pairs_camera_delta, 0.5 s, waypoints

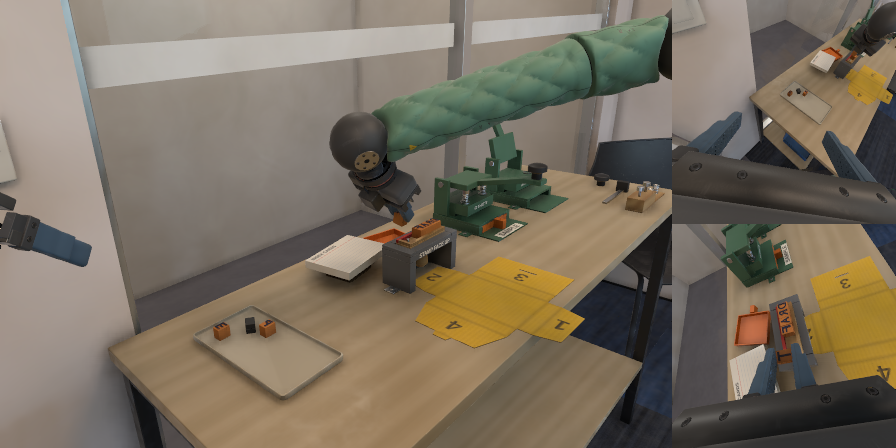R 117 -23 918, 40 47 78, 70 40 -60, 21. L -289 21 464, 17 30 94, 98 8 -21, 110. Camera 478, -4 -93 -37

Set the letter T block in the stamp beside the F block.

R: position x=+15 y=+19 z=+20 rotation rx=+0.1 ry=-0.1 rz=-0.2 grip=-21 | L: position x=+0 y=+0 z=+1
